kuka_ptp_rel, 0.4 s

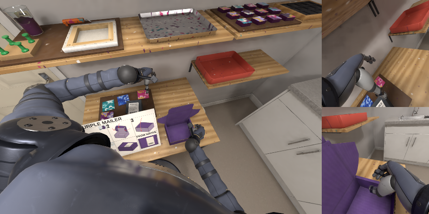R joints -2 13 -44 93 -43 -59 129, 465 -79 70, 51 38 -77, 59 -80 0, 28, tips 15 25 125, 21 68 125, 4 67 125, -12 68 122, -28 71 109. L joints 37 63 -49 128 27 -69 67, 512 252 332, 19 -7 -98, -98 -9 -19, 96, tips 15 12 123, 23 -106 124, 6 -106 125, -10 -40 66, -21 -39 60. Torso joints 899. Base. Head 22 58. Camera 114 26 795, 49 20 -85, 37 -93 0

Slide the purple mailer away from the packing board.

R: PTP_REL {A1 0.78, A2 -1.03, A3 0.08, A4 -3.38, A5 -0.99, A6 1.71, A7 1.50}
R: GRIP(13.0)
R: SET_thumb({thumb_x 0.1, thumb_y 5.8, thumb_z 0.1})
R: SET_index({index_x 0.0, index_y -6.3, index_z 0.1})
R: SET_middle({middle_x 0.0, middle_y -6.3, middle_z 0.1})
R: SET_ring({ring_x 0.0, ring_y -6.4, ring_z 0.0})
R: SET_little({little_x -0.2, little_y -7.3, little_z 0.0})
L: PTP_REL {A1 0.03, A2 -0.06, A3 -0.01, A4 -0.05, A5 0.00, A6 -0.02, A7 -0.03}
